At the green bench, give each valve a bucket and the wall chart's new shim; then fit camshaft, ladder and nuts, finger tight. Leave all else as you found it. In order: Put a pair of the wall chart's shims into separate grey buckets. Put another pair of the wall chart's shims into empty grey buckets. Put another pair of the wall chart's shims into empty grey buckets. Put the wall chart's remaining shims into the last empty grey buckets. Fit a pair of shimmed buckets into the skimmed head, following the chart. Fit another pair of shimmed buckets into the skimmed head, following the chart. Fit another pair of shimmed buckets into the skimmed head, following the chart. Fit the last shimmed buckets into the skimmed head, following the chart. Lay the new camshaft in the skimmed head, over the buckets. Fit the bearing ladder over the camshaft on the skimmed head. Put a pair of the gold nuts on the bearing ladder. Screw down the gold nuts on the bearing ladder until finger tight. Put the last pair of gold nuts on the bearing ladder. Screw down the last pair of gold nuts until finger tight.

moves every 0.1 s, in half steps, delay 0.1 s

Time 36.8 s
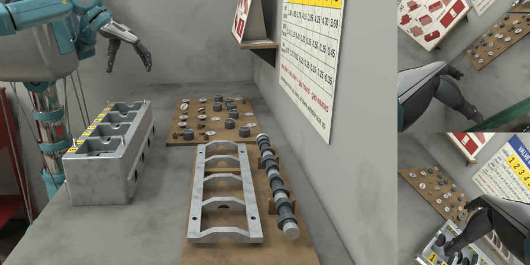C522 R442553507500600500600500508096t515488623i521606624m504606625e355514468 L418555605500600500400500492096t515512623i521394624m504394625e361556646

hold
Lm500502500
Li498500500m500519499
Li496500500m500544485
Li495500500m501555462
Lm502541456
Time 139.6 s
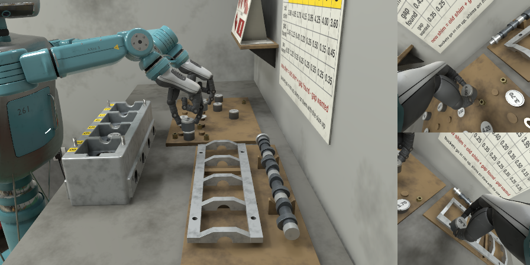C522 R486576455501600500600499494017t515525624i515570625m506544563e394537430 L496581511501600500400501491018t515475624i515431625m507455563e433541572

R432468482500498500500 L436442490500504500500
R416486480 L410466485500506500500e497476527
R409498478500498500500 L399486484498506501500e498484525
R407498478e434492430 L395496485498504501500e499490517
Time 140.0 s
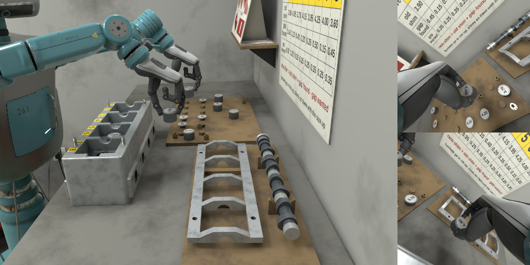C522 R473570452502600500600498495017t515525624i515570625m506544563e385533417 L483570509502600500400502494018t515475624i515431625m507455563e432535576

R405500479500498503500e434494438 L393500484500504503500e500496506
R406500480500498503500e433498444 L392500482501506502500e499494498
R408500479e433504450 L392500482498506501500e495478494
R412502478501498502500e431506454 L395502483498506501500e491464489
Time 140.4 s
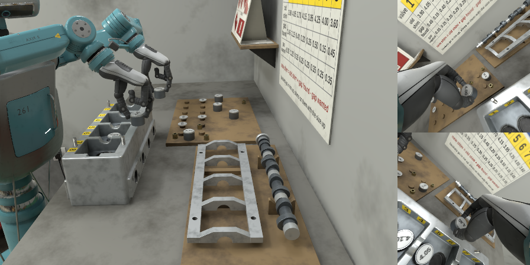C522 R453569447502600499600498496017t515525624i515570625m506544563e371532403 L461569506502600499400502498018t515475624i515431625m507455563e432534578

R430514484 L406508483500506503500e488460484
R454528490500498503500t500511497m500501499 L423520487e490470479
R480538496 L457532493
R494540500 L485542497
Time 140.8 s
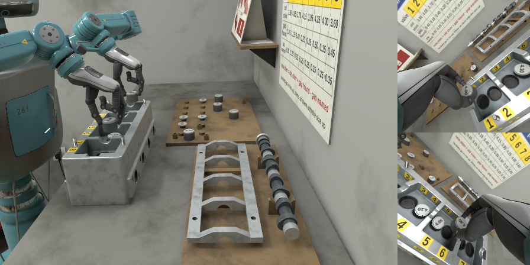C522 R439572444502600500600498498017t515525624i515570625m506544563e359534395 L441571502501600498400501501018t515475624i515431625m507455563e430526575

R500536500 L500544500
R500528500 L500534500
R500514500 L500518500
R500504500 L500506500500502500500
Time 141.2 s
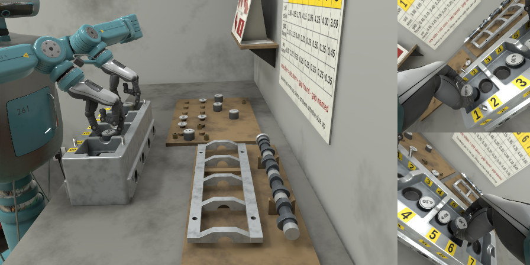C522 R438580444501600499600499498017t515525624i515570625m506545563e359538394 L439580502501600498400501501018t515475624i515431625m507455563e431530574

hold
hold
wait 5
R500502500 L500502500
R498504501 L502504499
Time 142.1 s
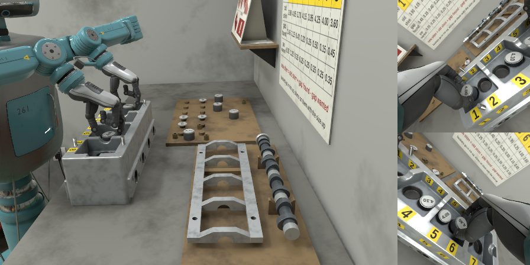C522 R438581444501600499600499498017t515525624i515570625m506545563e359538394 L439581502501600498400501502018t515475624i515431625m507455563e431531575

R498506501 L502504499
R500506500 L500504500
R500506500 L500506500
R500506500 L501506502
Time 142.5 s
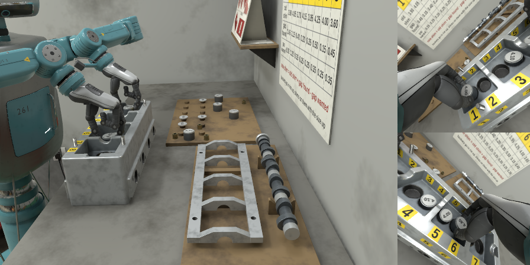C522 R438582444501600499600499498017t515525624i515570625m506545563e359539394 L439582502501600498400501502018t515475624i515431625m507455563e431531574

L500504500
hold
L500500500
hold
hold
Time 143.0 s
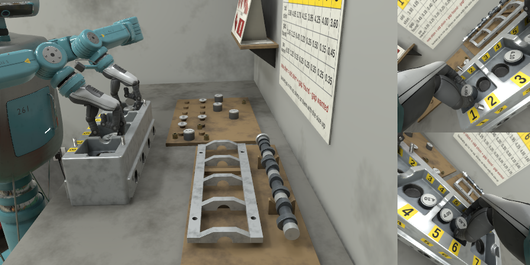C522 R438583444501600499600499498017t515525624i515570625m506545563e359539394 L439583502501600498400501502018t515475624i515431625m507455563e431532574

hold
R500504500 L500504500
R500510500 L500508500
R500512500 L500510500
R500510500t500508498i501491498 L500510500t501492498i501508498
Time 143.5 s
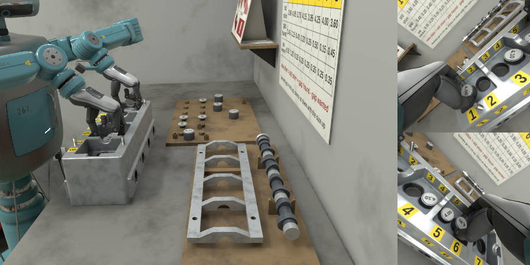C522 R438584444501600500600499498017t515525624i515570625m506545563e359539394 L439584502501600498400501502018t515475624i515431625m507455563e431533574

Rt500503500i500497500 Lt500497500i500503500
Rt500499500i500501500 Lt500501500i500499500
Rt500499500i500501500 Lt500501500i500499500
Rt500498500i500502500 Lt500502500i500498500
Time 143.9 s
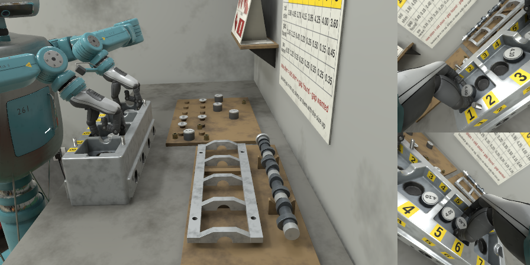C522 R438585444501600500600499498019t515524624i515571625m506545563e359540394 L439585502501600498400501502020t515477624i515429625m507455563e432533574

Rt500498500 Lt500502500i500498500
hold
Lm500501502
Rt500498500 Lt500501500
Lt500502500
hold
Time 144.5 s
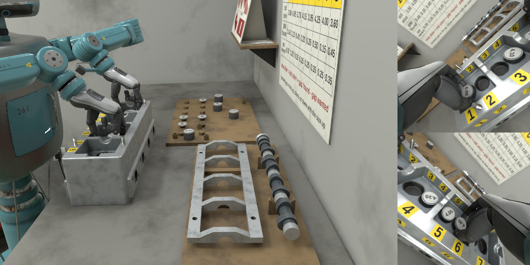C522 R438585444501600499600499498021t515523624i515573625m506545563e359540394 L439585502501600498400501502022t515478624i515427625m507456565e432533574

hold
R498488501t500497500 L498484501
R500474503t501497500 L503464503
R505456506 L516444515m500500501
R513446512502498499500t500497500i500502500m500499502 L532436528500502500500t500503500i500497500m500500505e492466539
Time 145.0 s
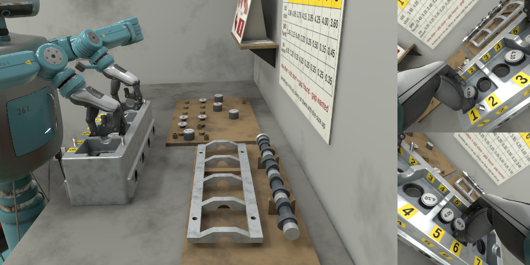C522 R438582444501600499600499498023t515521624i515573625m506545563e359539394 L440581502501600499400501502024t515480624i515427625m507456565e431532575

R531450526500496500500t500497500i500503500m500499505 L555452545500504500500m500500506
R547460542500496500500i500503500m500500506e549468535 L572474559500504500500m500500506
R557478554500494500500m500500506e559476544 L582492567500504500500m500500505
R561490558499492498500m500500506 L583498568502506499500
